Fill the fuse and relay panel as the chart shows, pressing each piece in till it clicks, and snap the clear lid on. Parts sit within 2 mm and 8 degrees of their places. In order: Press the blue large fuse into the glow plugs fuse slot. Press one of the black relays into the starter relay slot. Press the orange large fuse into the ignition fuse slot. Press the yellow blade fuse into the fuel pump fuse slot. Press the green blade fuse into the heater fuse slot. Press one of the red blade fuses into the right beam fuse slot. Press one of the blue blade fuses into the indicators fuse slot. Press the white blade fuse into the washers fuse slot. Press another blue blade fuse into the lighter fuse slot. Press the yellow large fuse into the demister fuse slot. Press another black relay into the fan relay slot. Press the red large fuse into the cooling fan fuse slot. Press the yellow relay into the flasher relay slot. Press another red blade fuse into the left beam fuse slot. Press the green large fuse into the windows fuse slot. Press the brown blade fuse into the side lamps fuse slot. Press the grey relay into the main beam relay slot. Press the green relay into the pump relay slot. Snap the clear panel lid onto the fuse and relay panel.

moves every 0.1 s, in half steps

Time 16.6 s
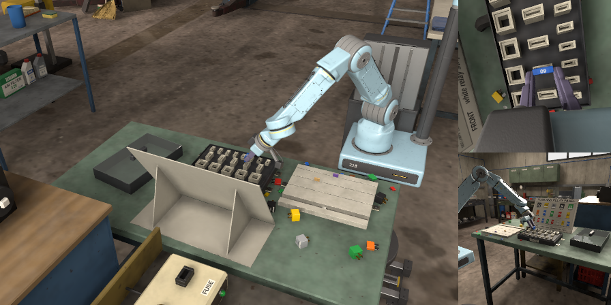C534 R514718563448582524542500591028e598628581

R500512500
R500514500498500500500
R500518500
R500522500
R498526502
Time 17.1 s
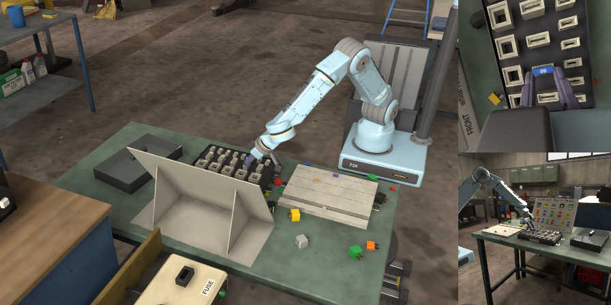C534 R514722563447582524542501591028e598629580

R498526502
R498526502
R498514502
R500508500
R500506502
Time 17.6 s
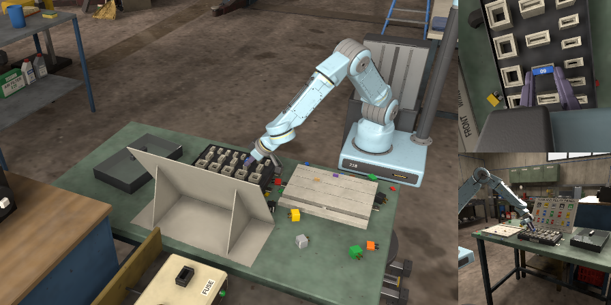C534 R514723563447582524542501591028e598630579

hold
hold
R500506500500500500510
R500506500500500500508
hold
hold
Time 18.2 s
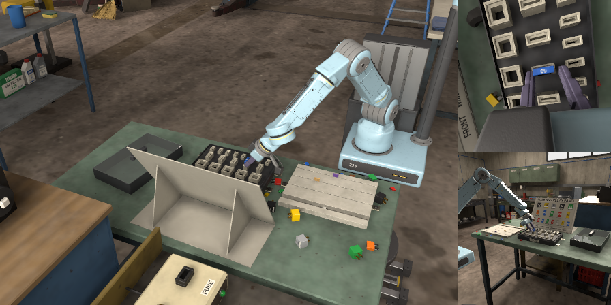C534 R514723563447582523542501591036e597630579

R500498502
R498494500
R498482500
R498464498
R513464494499502496500
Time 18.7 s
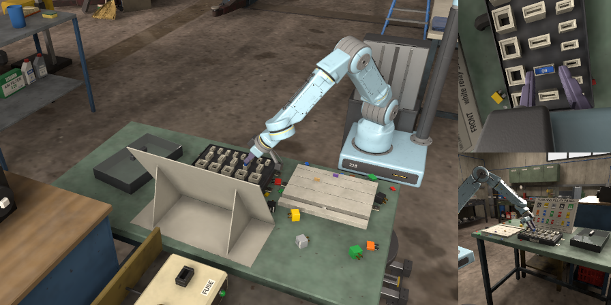C534 R514718563447582523542501591036e598628580

R536478487494508487500e506480525
R562488477492510483500e513478522
R581492472490512482500
R596496466492512483500
R598498466492510485500
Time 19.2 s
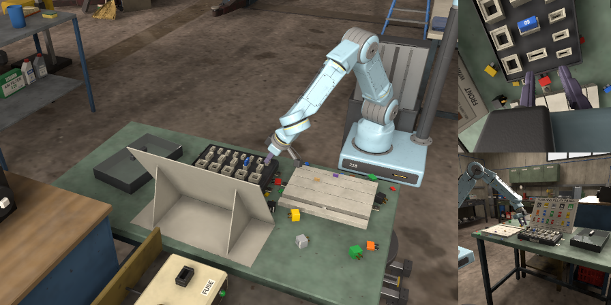C534 R534715556463590521551501586036e604622585

R596500464494508487500
R596500466494508489500
R598502466493506491500
R596502468495506491500
R598504466495506491500
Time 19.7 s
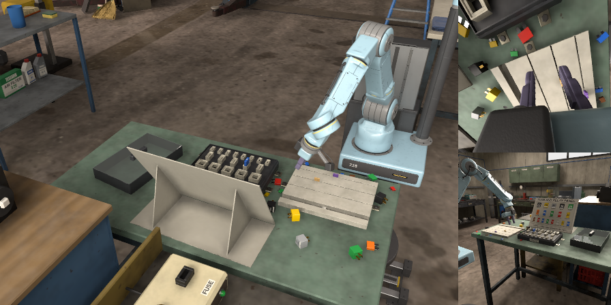C534 R560716546472594518556501583036e615617585

R596506464495506491500e528488500
R594504465495506491500
R594506467493506491500
R598508466493506491500
R598508466493506491500
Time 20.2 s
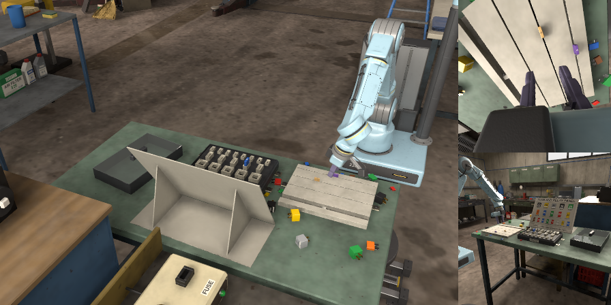C534 R586717537480597514561501579036e624614584

R594510465494506489500
R596512466494506489500
R594516465492508489500
R596520466490510488500
R587524471488510486500
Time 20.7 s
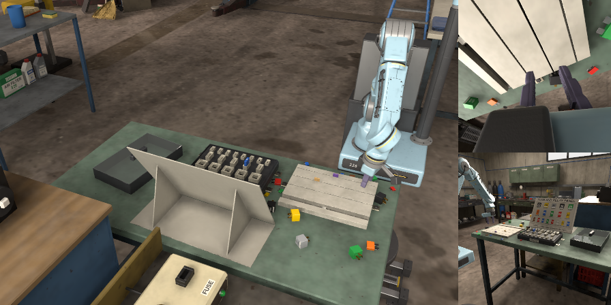C534 R612722528491599507567500574036e631614581

R575526475486510484500
R556522480488510486500e493506493
R532516489493508491500
R513508496497504495500
hold
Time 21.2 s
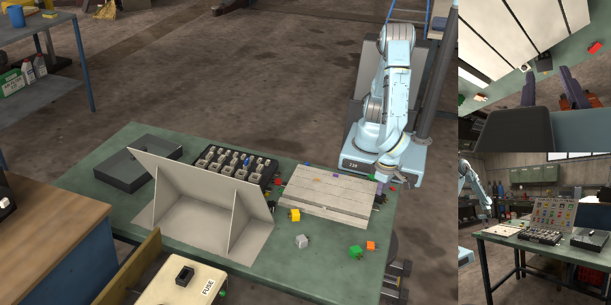C534 R622726524500600501572500570036e631615579

hold
hold
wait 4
R503512496
R505526495
R505532497
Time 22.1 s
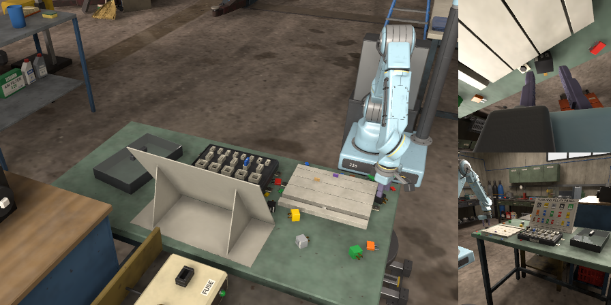C534 R623729523500600500571500570036e631617577

R502530500
R500526500
R500520500
R500512502
hold
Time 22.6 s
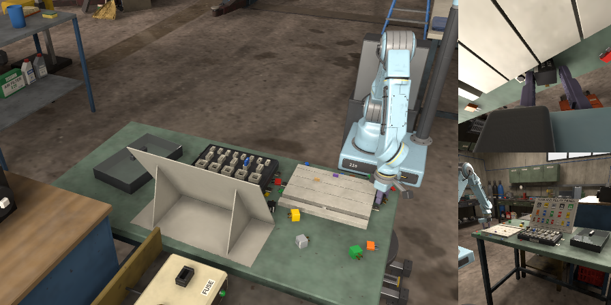C534 R623735523500600500572500570036e630619573

hold
R500500500500498500464
hold
hold
hold
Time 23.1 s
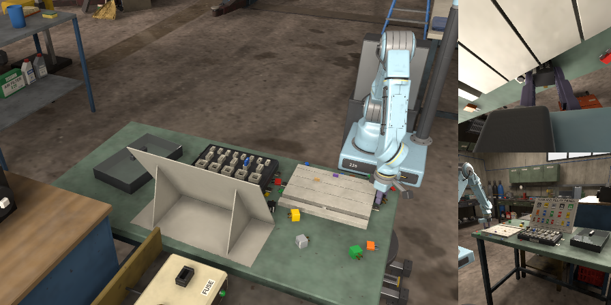C534 R623735523500600500571500571027e630619573

hold
hold
hold
hold
R500476500
R498454498500502500500
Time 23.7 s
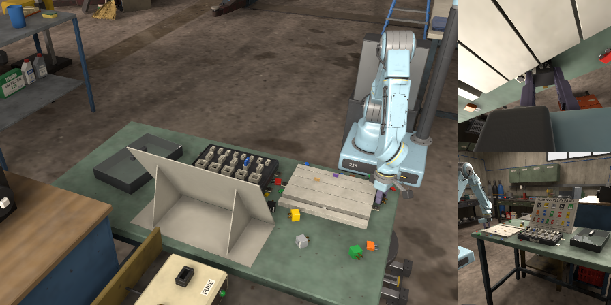C534 R623733523500600500571500571027e630619574

R485454492500506500500
R468470483500508500500
R450484472500510500500
R438492467500510502500
R435500464500510502500
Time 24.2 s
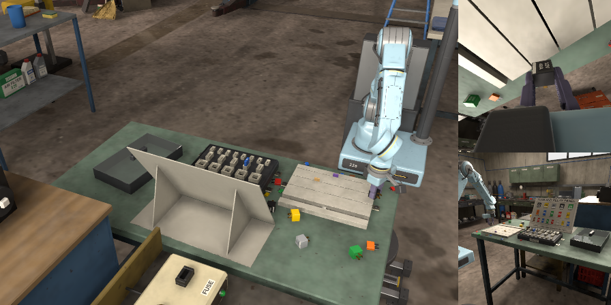C534 R613725518500600500576500565027e627618575

R438504467500510500500
R451510475500510500500
R466514483500510500500
R483516491
R494518497
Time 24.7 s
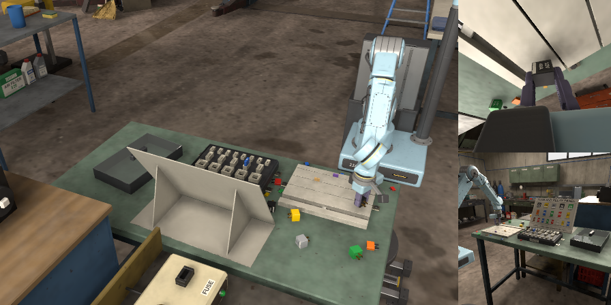C534 R602728512500600501581500559027e622624570

R500516500
R500510500500500502510
R500506500500500500509
R502502500500500500500
hold
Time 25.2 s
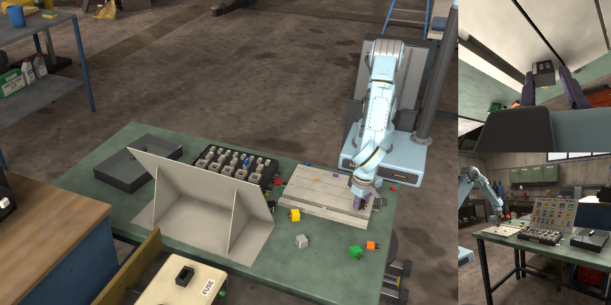C534 R601731512499600500581500558036e622625569

R500500500
hold
hold
hold
R500496498e493500503
R498490498
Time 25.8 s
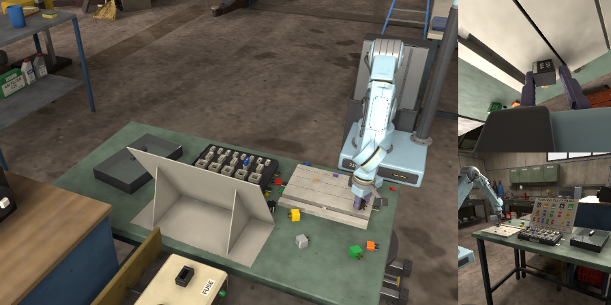C534 R602730512499600500581500559036e621625569

R496490499493500495500
R498492502484500487500
R497494504476500482500
R495492503471500477500
R495492505469500477500
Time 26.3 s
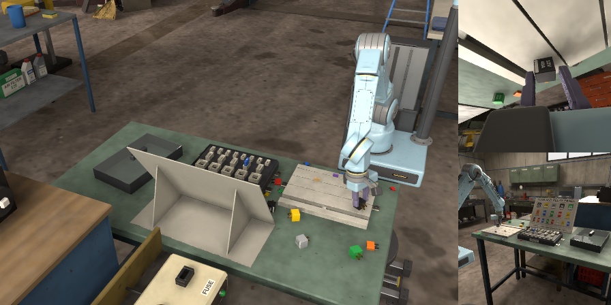C534 R600728512513597482581500559036e613622577

R493492507469500477500
R495492507469500477500
R491494507469500475500
R493494507469500475500
R493494509467500477500
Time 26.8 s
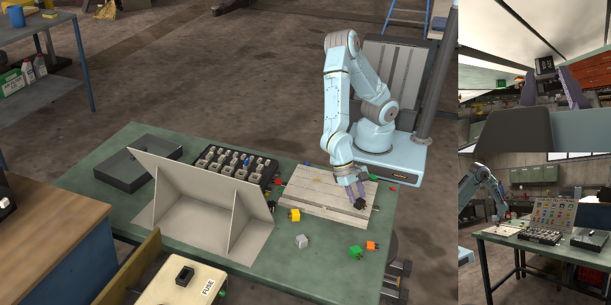C534 R599726514532584456581500558036e592625593

R493494507467500477500e395556579
R493494505469500477500e395572579
R495494505469500477500
R499494504469500477500
R498496502476500482500
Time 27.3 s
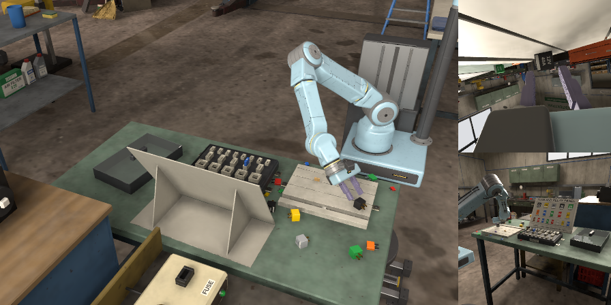C534 R597725516547560435581500558036e567644613

R498496500487500490500
R502498500495500495500
hold
hold
hold
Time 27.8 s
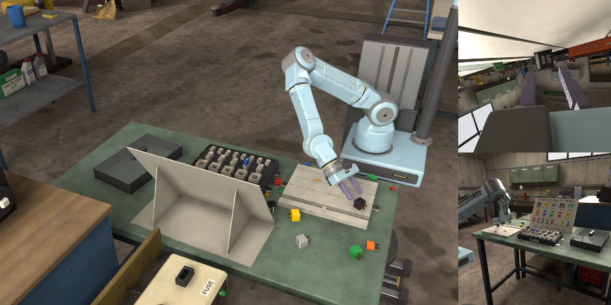C534 R597724516548556433581500558036e562650617

R507502493
R514506486500498500500
R514512486
R507518491
R503520496
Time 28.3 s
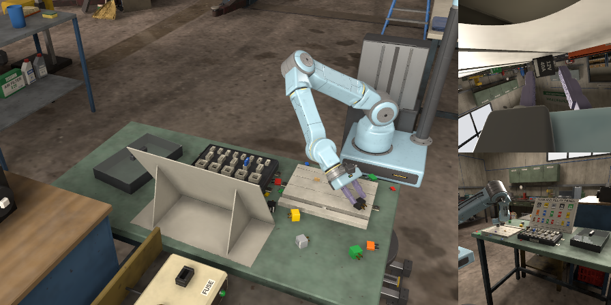C534 R600727513549556433581500559036e561653614

R502520498
R502514500
R500506500
hold
R500500500500500500464
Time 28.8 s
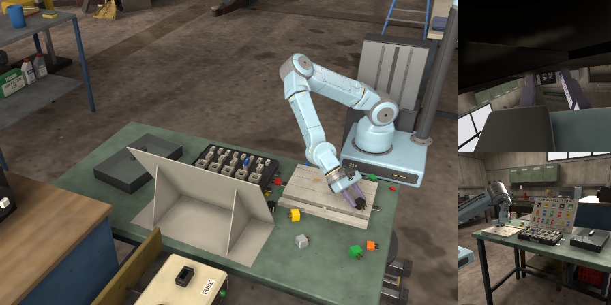C534 R600730513549556433581499559036e560655613

hold
hold
hold
hold
hold
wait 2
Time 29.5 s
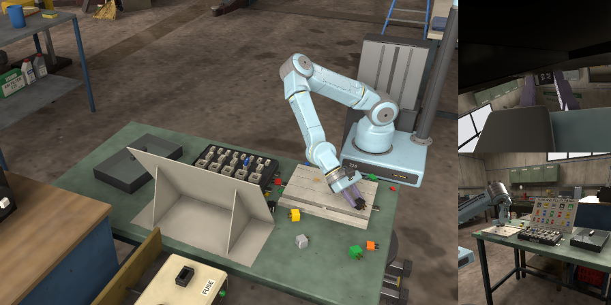C534 R600730513549556433581499559027e560655613

R498488500
R498478500500498502500
R498482502507492507500
R495490503515484510500
R494492501518478515500
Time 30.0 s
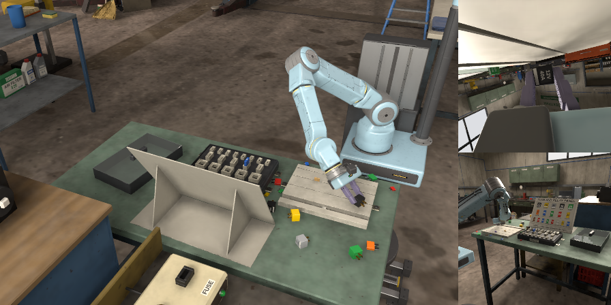C534 R599726514550561439577500564027e566646610

R491492503519474519500
R491492505519472519500
R491492505519472521500
R489492504517472521500
R491492505515472520500
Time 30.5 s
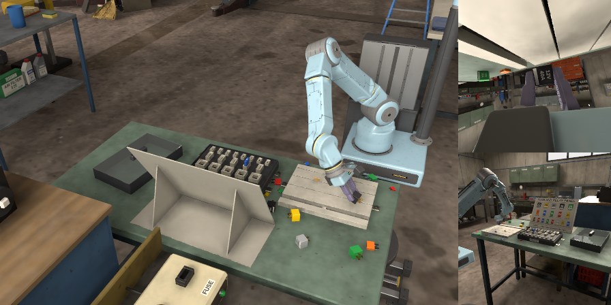C534 R597724515550579464559500581027e580634597

R487492506513470522500
R489492504511472520500
R493496503508482513500
hold
hold
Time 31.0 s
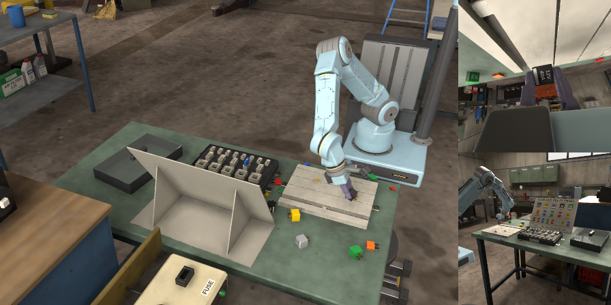C534 R595722516543588480542500591027e586631591

hold
R493496503503488509500
R487492506506474517500
R483490508507468521500
R480492509505468519500
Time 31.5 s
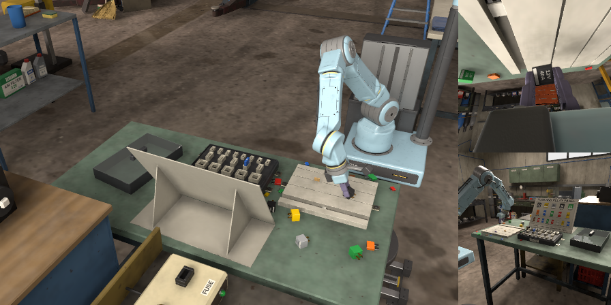C534 R593721517537592489528500596027e589630589

R478492509503468519500e507496493
R478492511503466519500
R476490511501466518500
R474490512500464516500
R472492514500464514500
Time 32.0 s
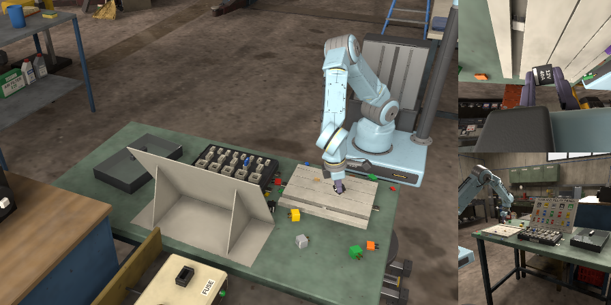C534 R586719520522597500496501600027e592628588

R469492516500464514500
R467492515498464512500
R465492517497464510500
R463492519497464510500
R463492519497464508500
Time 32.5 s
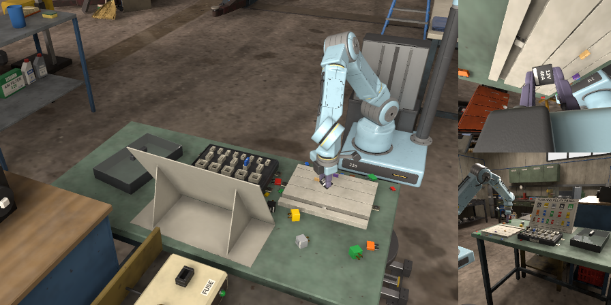C534 R577716524511599504462500593027e592627591

R461494518497464508500e485502522
R459494520495464505500
R458494522495462503500
R456494522497462504500
R454494522497462504500
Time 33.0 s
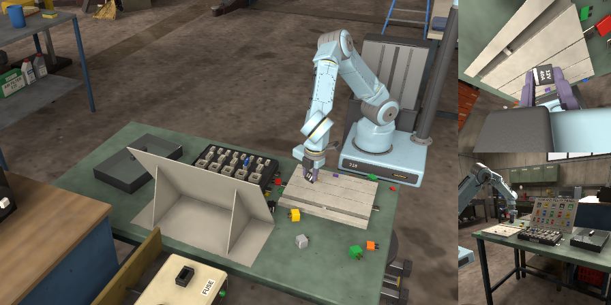C534 R566715530504600503432500574027e588627597

R456494522498462502500
R456496522498462502500
R457496520496464501500
R456496522496464501500
R456496522498462502500
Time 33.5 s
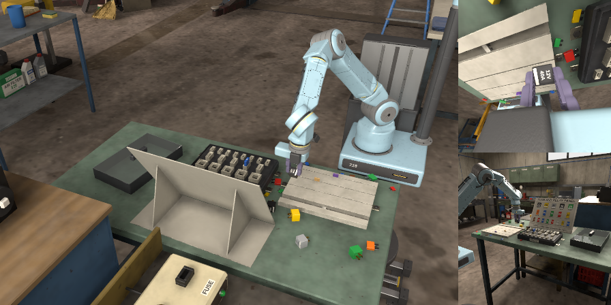C534 R554713536502600501411501545027e583629603

R459498520498462502500
R459498520496462501500
R461496520494462501500e475514531
R463496519494462499500
R463498517494462499500
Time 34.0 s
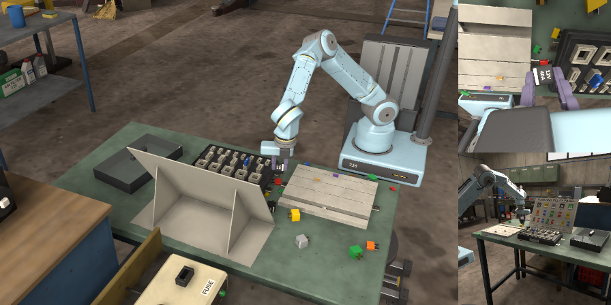C534 R543712542501600498401501511027e577632610

R465500515492464501500
R467500515492464501500
R469500516492464499500
R472500514490462497500
R474500514488464496500
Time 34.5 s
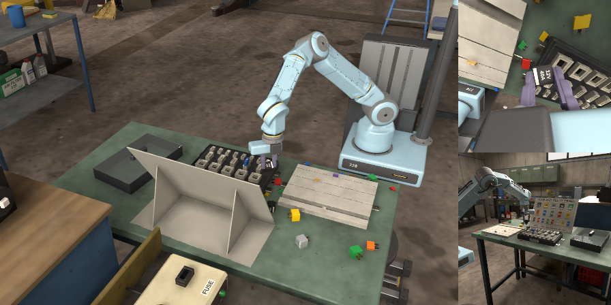C534 R534712546503600491403501476027e572636617

R476502511486464496500
R480504509487464494500
R480504509487466492500
R482504510485466492500
R485504508485466490500e470540524
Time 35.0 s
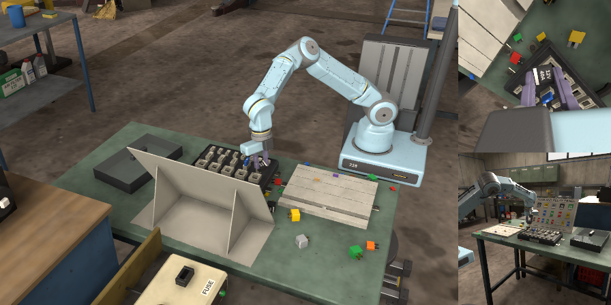C534 R528713549514597482417501445027e566644623

R487506508486468488500
R485508506486468486500
R487506506486468486500
R489506504486468484500
R491506505487468482500
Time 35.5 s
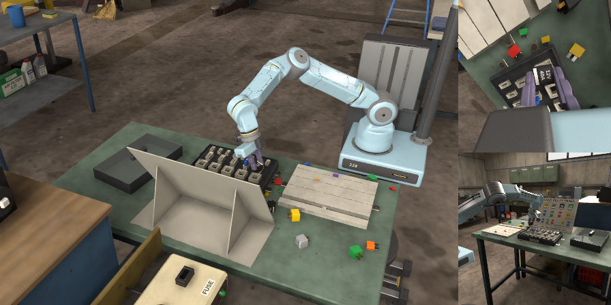C534 R525715551532592476437502422027e558655626

R491506503487468480500
R491506503487470480500
R493506503492480485500
R496504501495488491500
R498500500
